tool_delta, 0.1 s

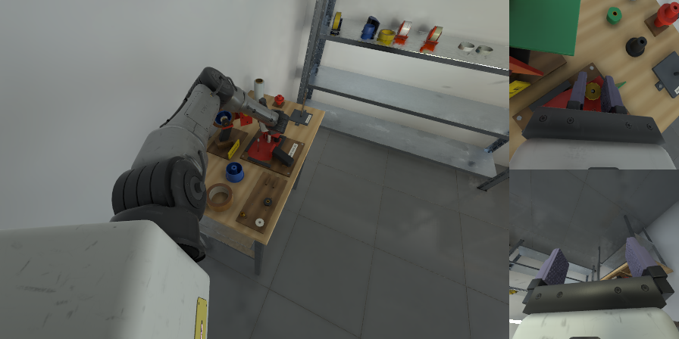R 447 365 -207, 6 99 10, -97 8 -23, 94. L 50 686 757, -26 67 70, 94 -1 35, 26. Base. Head 86 54. Camera 788, 0 81 58, 100 0 0

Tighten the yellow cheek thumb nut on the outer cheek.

R499500500 L500502501460501535515 B500500500
